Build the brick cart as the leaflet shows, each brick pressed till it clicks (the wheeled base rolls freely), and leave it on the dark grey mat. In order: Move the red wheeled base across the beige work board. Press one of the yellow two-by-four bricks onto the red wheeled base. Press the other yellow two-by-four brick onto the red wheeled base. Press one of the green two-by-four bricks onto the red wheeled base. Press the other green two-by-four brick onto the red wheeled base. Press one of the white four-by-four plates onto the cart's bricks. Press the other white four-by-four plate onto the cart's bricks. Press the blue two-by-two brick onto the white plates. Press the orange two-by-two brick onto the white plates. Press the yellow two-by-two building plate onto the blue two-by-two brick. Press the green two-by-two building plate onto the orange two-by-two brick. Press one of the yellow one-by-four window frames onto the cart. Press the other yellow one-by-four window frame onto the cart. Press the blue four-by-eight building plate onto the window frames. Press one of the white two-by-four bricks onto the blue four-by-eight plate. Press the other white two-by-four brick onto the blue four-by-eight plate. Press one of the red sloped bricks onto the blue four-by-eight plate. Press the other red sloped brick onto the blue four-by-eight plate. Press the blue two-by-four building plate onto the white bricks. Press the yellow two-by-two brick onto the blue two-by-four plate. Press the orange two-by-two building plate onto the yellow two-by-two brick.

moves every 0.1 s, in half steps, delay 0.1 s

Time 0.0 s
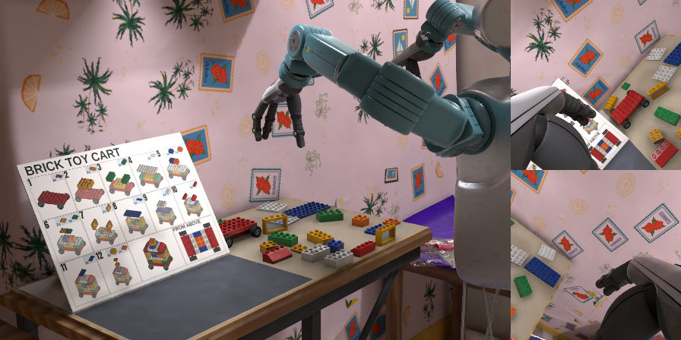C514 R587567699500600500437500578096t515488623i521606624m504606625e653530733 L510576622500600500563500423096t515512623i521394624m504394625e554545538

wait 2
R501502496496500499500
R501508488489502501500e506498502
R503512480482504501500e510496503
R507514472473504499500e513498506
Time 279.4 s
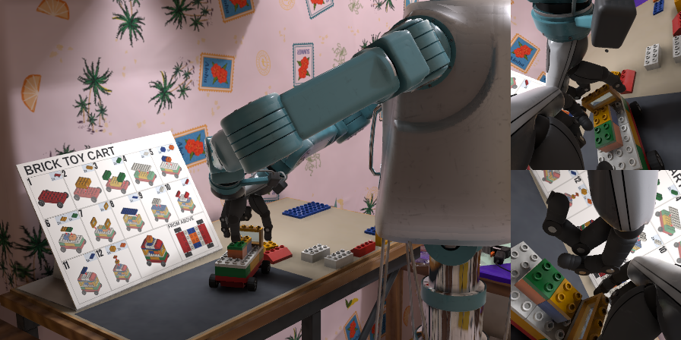C514 R491626621505599515406500534051t515501624i517591626m506543568e548574669 L487620595500600501504501400028t516483607i516423608m506456574e500551504

Rt500501500m500501504
hold
L492496494
L476490481
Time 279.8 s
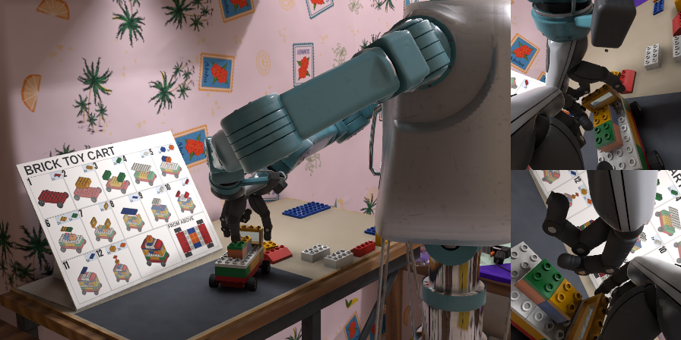C514 R491626621505599515406500534050t515502624i516591626m506543574e548574669 L487620595500600501504501400028t516483607i516423608m506456574e500551504

L473490479
hold
hold
L500500500
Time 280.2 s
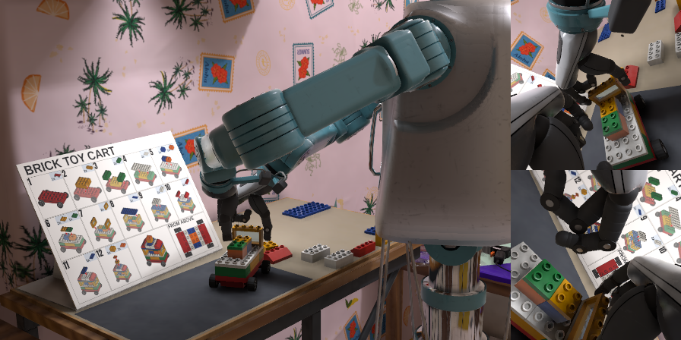C514 R491626621505599515406500534050t515502624i516591626m506544574e548574669 L483618592500600501504501400028t516483607i516423608m506456574e501549502

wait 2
Lt501501503i499497505
Lt502509512i498488514
Lt501519517i499478516
Lt497526513i500476510
Lt499520506
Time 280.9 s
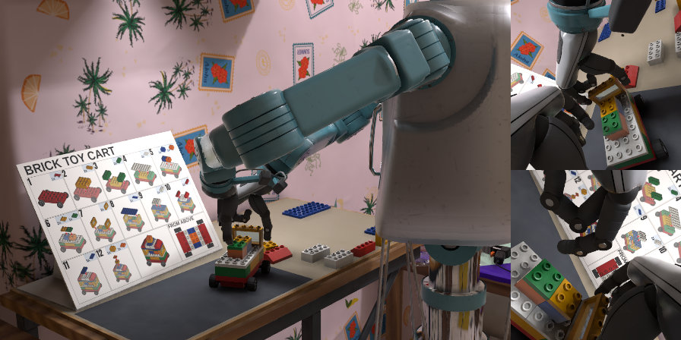C514 R491626621505599515406500534050t515502624i516591626m506544574e548574669 L483618592500600501504501400042t518491618i514410621m506456574e501549502

Lt499512500
Lt500504499i501499500
hold
hold
R501472506499498502500e493486515 Lt500494501i500502501
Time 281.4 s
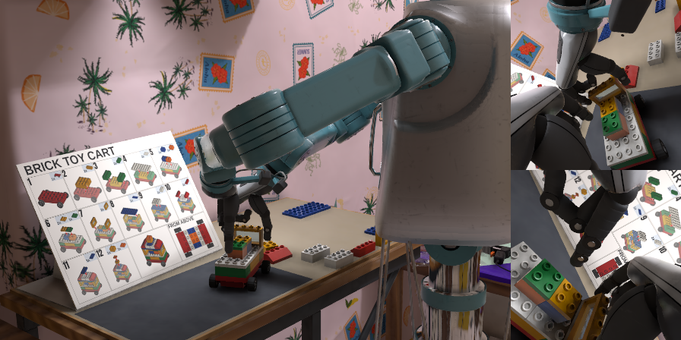C514 R491626621505599515406500534050t515502624i516591626m506544574e548574669 L483618592500600501504501400071t516512623i515395624m506456574e501549502

R499446517499494502500e490476533 L502498504t500491501i500508501
R497438546496490502500e500474561 L513492526500504500500i500511501
R496446576493488499500e516474589 L527484549500508500500t500494500i500507500
R498456600493488499500e531474603 L540476572500512500500t499495500i499506500
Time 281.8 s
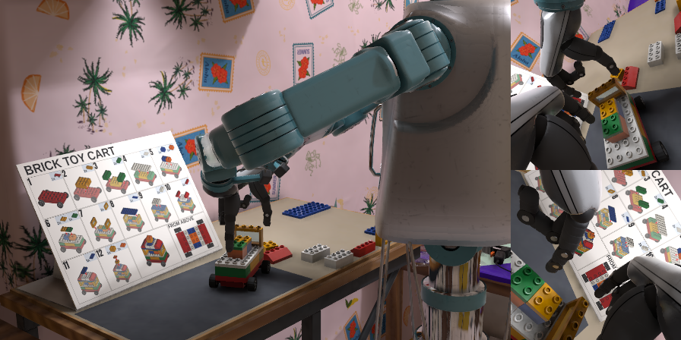C514 R491617625503599514405499530050t515502624i516591626m506544574e547571676 L484618594500600501503501400059t516504624i516402625m506456574e500550503

R497466610493488499500e542474605 L549472587500514500500t500496501i500505501
R498472613494488501500e552472602 L553470595500516500500t500486501i500515501m500500498
R498472613494488501500e557470593 L555472599500516500500t500495500i500505500m500500501
R497472614494490501500e561466584 L556484600500516500500t500489500i500509500m500500498
